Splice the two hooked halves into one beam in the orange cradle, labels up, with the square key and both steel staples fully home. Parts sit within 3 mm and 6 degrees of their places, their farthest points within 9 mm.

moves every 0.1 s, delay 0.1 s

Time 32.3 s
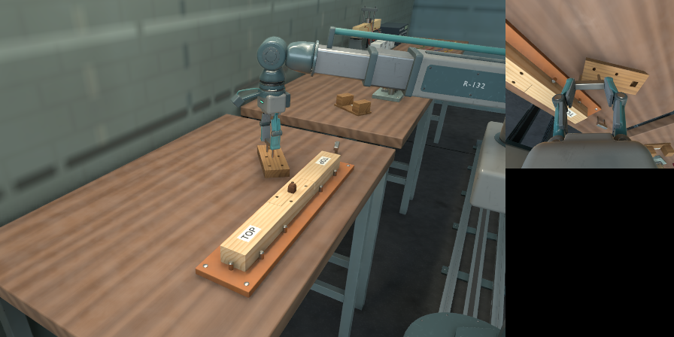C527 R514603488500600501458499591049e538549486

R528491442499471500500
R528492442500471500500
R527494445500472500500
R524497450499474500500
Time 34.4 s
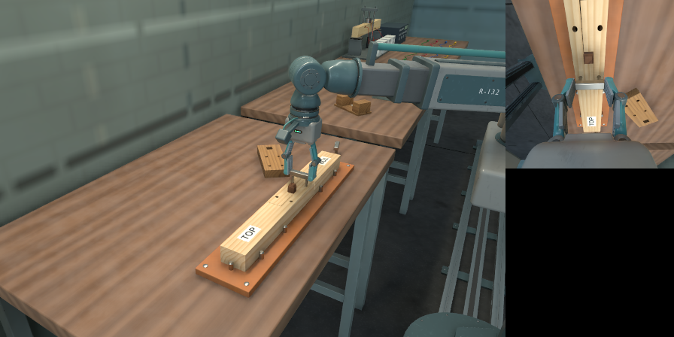C527 R529608454499600500414499552050e554553456

R500521500
R500519500
R500516500
R500514500
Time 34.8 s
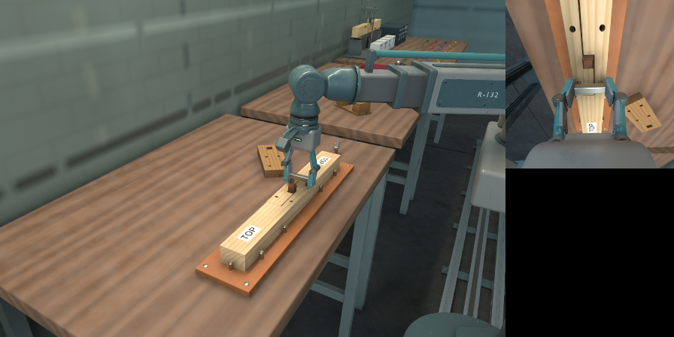C527 R529613454499600500414500552049e554557456

hold
hold
R500506500
R500501500500500500514
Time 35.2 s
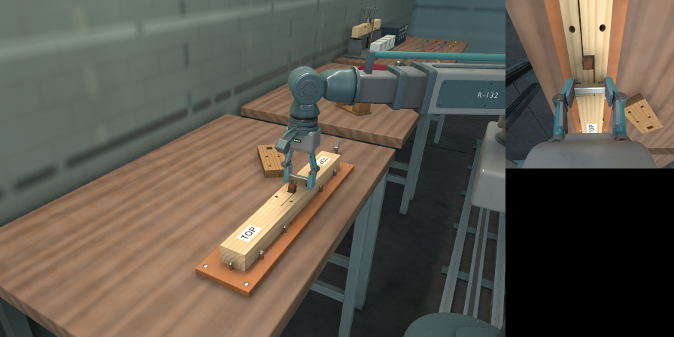C527 R529613454500600500414500552049e554557456

R500499500
hold
hold
hold
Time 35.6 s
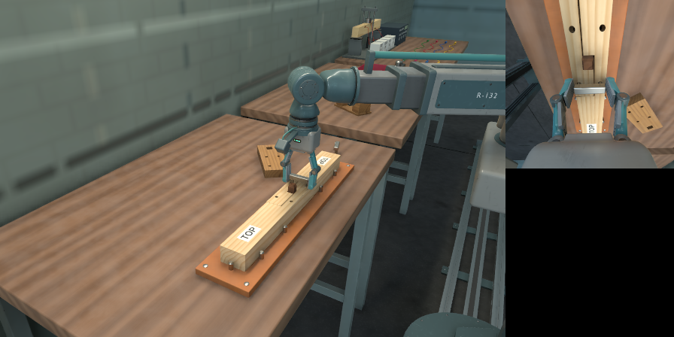C527 R529613454500600500414500552059e554557456

hold
R500499500
R500493500
R500486500
R500482500
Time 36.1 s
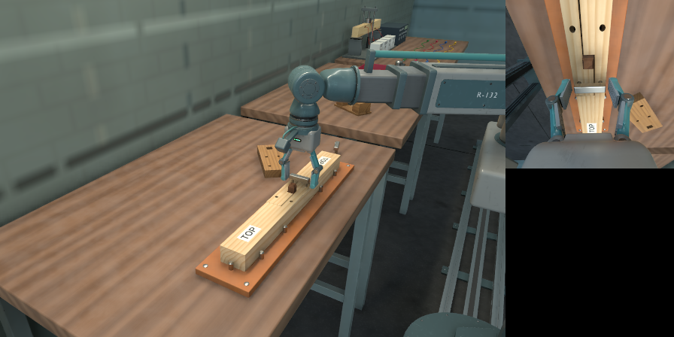C527 R529612454500600500414500552063e554557456

R500483500
R500489500
hold
hold
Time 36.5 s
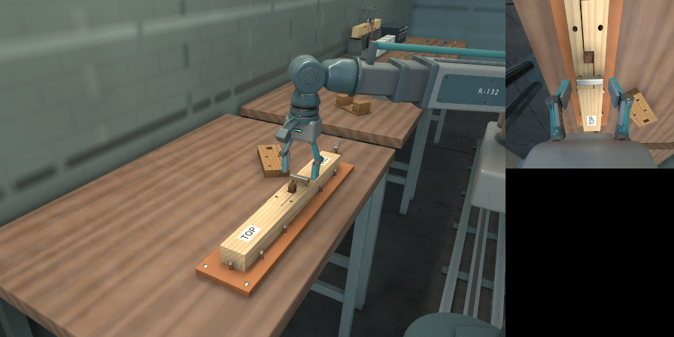C527 R529607454500600500414500552063e554552456

R500500500500500500460
R500500500500500500460
R500500500500500500460
hold
R500501500500500500460
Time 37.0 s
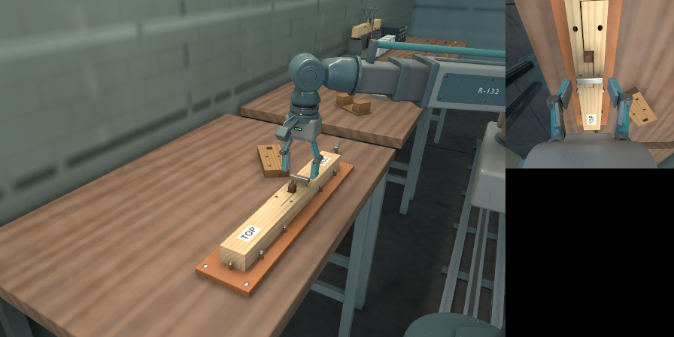C527 R529606454500600500414500552057e554552456

hold
hold
hold
hold
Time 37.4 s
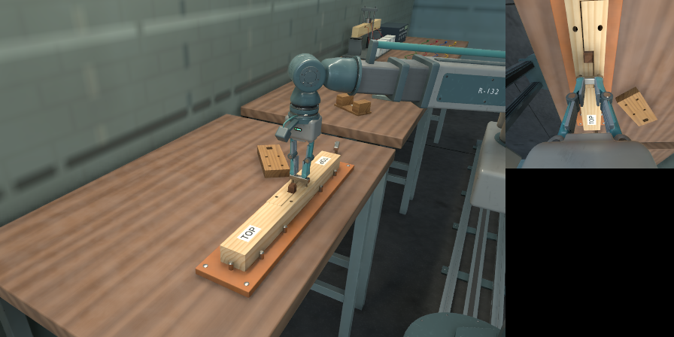C527 R529607454500600500414500552017e554552456

R500503500
R500506500
R500509500
R500510500
R500513500
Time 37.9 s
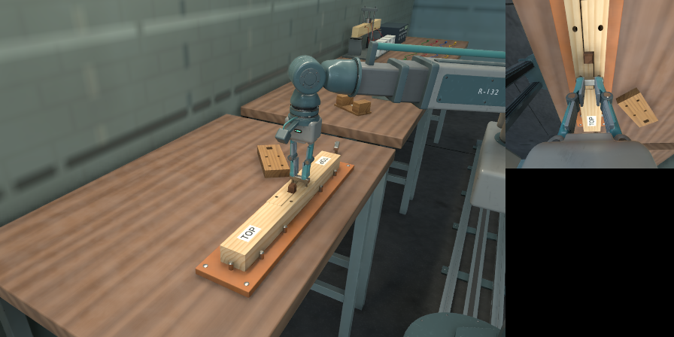C527 R529608454500600500414500552017e554553456

R499516500
R499517500
R499517500
R500516500
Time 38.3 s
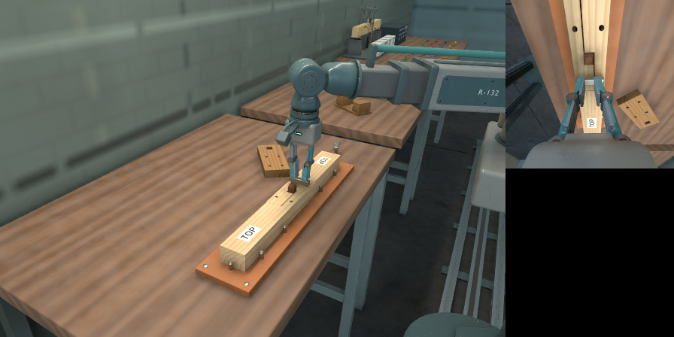C527 R529609454499600500414500552016e554554456

R499515500
hold
R499515500
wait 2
R499509500500500499497
R500502501500500499496
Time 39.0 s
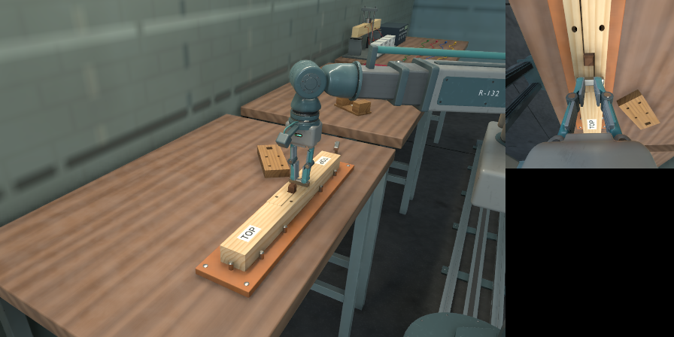C527 R529610454499600500414499552016e554555456

R503496507500503499509
R507491516500508500522
R516490531501517500500
R523493545500525500539
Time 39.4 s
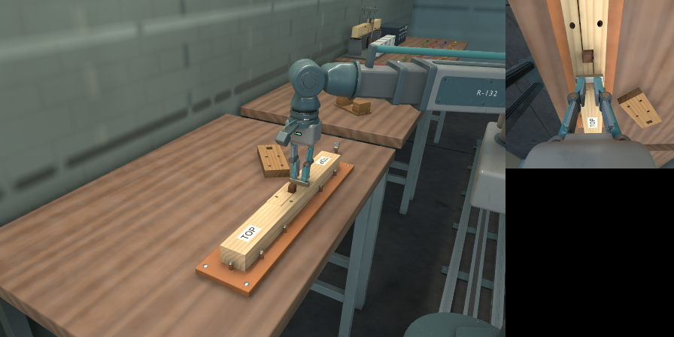C527 R530609456500600500416500555017e555554458

R528498556500531500500
R531500561500534500535
R532501563501535500500
R532501563501535500500
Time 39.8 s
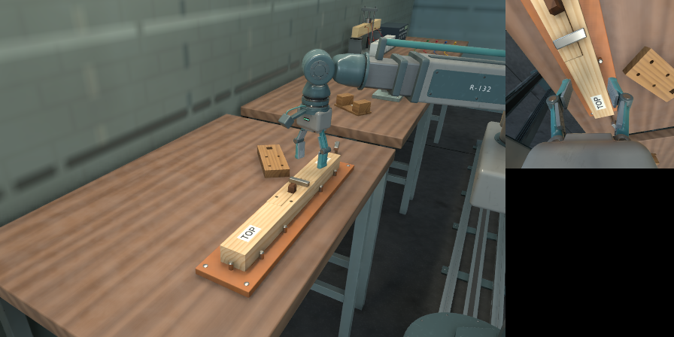C527 R539607473500600499438500579068e564552472

R532501563501535500500
R532501563500535500500
R532502563500535499500
R531502563500535499500
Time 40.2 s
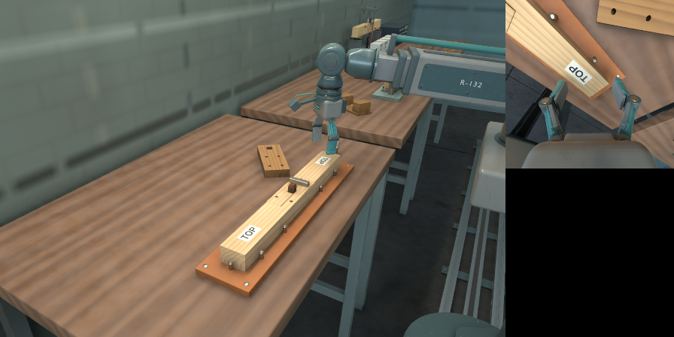C527 R550607494499600500476500597075e575553489

R530504561501533499500
R528505556501531500500
R522510543501524500500
R514513529501516500500
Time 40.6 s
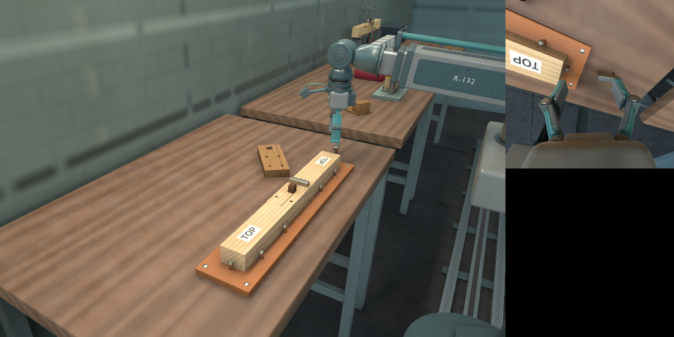C527 R561609515500600499516501599075e584554505

R507511515501508499500
hold
hold
hold
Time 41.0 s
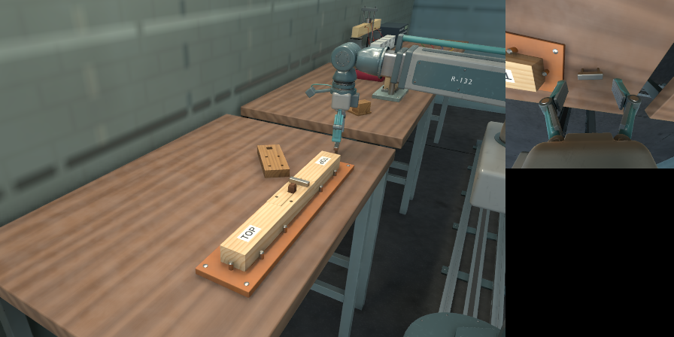C527 R565612523500600500530500595075e587556510

R500500500
hold
R500505500500500500493
R500514500
R499520500500501500500
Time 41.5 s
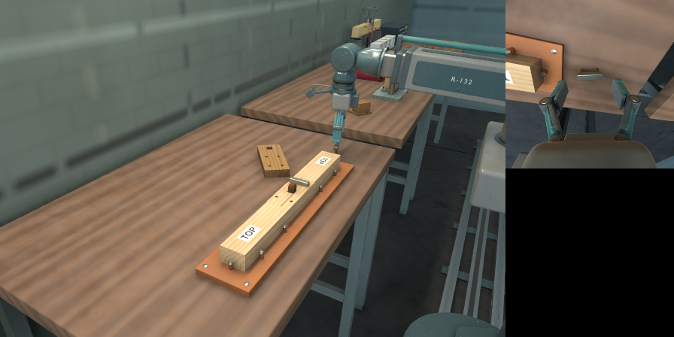C527 R565613523500600500530500595074e587557510

R499520500
R500515500
R500508500
hold
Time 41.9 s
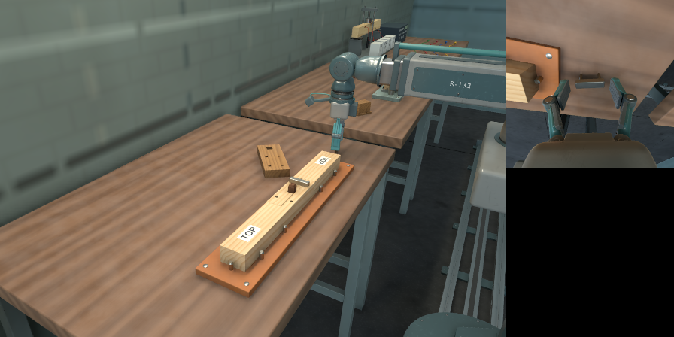C527 R565619523500600500531500595068e587562510

R500501500
R500501500500500500460
R500500500500500500460
R500500500500500500460
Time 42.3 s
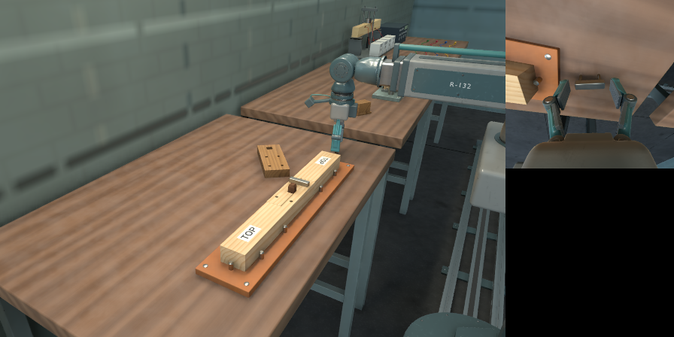C527 R565620523500600500531500595067e587562510

R500500500500500500460
R500500500500500500460
R500500500500500500490
R500500500500500500490
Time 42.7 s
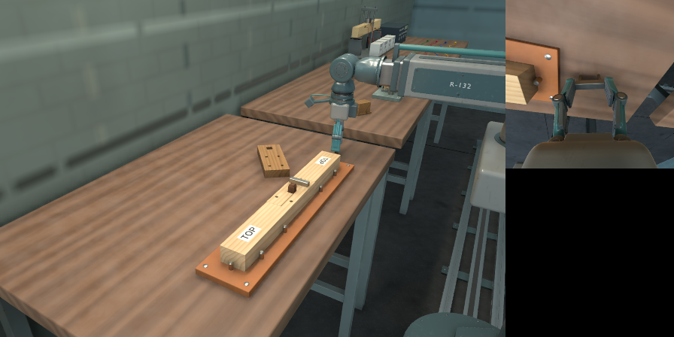C527 R565620523500600500531500595049e587562510

R500500500500500500490
R500494500
R500483500
R498469496500498500500
R495457489500495500500
